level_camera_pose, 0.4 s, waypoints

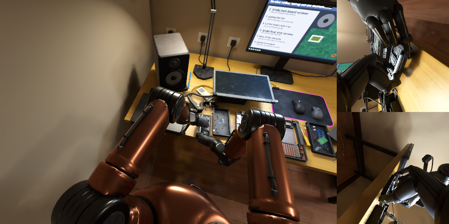R 200 826 432, 18 58 79, -97 0 23, 41, tips 13 3 105, 13 76 106, 5 38 53, -8 35 48. L 192 824 502, 11 87 49, -97 0 23, 1, tips 15 -28 90, 16 -46 91, 5 -37 56, -9 -35 50. Camera 835, 0 81 58, 100 0 0
R550706358518558579403500523041t500500500i500500500m500500500r500500500 L548706376511587549403500523001t500500500i500500500m500500500r500500500

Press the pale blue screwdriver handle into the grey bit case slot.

R550707358518558579403500523026t501509500i500492500r500499501 L548706376511587549403500523009t500506500i499494500m500500499
